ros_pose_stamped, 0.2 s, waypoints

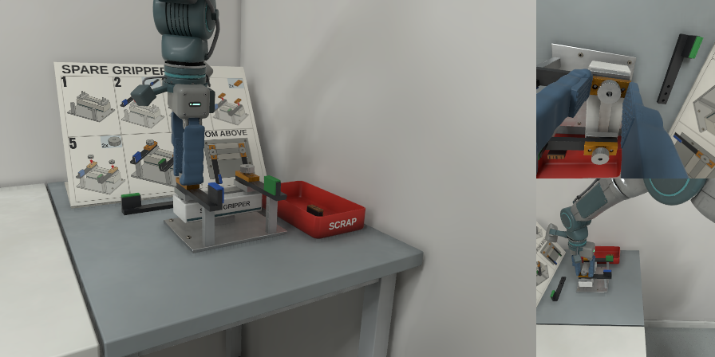R 677 -341 100, 13 0 -99, 99 3 13, 40. Base. Camera -23 -195 280, 89 -38 -26, -39 -92 3
pose: {position: {x: 0.6772, y: -0.3408, z: 0.1004}, orientation: {x: 0.695, y: 0.716, z: 0.045, w: 0.045}}
gripper: {position: 0.0401}
base: {forward: 0.0000, left: 0.0000, turn_left: 0.000}

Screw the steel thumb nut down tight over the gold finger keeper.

pose: {position: {x: 0.6749, y: -0.3331, z: 0.1008}, orientation: {x: 0.516, y: 0.854, z: 0.053, w: 0.033}}
base: {forward: 0.0001, left: 0.0000, turn_left: 0.000}
